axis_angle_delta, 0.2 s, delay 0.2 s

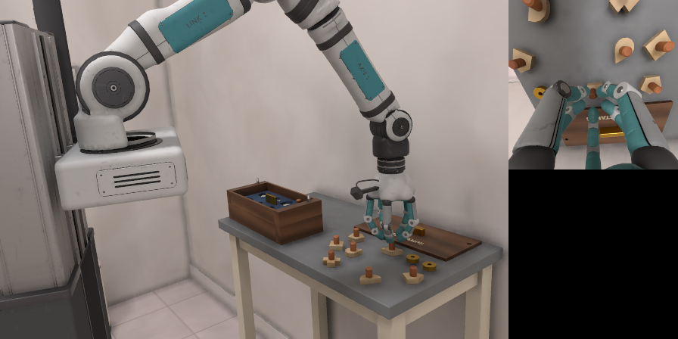R 619 50 50, 0 0 -100, 64 77 0, 28, tips 0 -22 146, 21 -7 147, 13 17 146, -13 18 147, -21 -7 147. Base. Camera 136 -840 463, 19 95 -24, 97 -21 -8

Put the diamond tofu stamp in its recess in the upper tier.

position: 0.0 0.0 -0.7; rotation: -0.32 -0.52 -0.79 0.1; gripper: 2.2; thumb: 0.0 0.3 0.0; index: -0.4 0.1 0.0; middle: -0.3 -0.3 0.0; ring: 0.3 -0.3 0.0; little: 0.4 0.1 0.0
base: 0.0 0.0 0.0
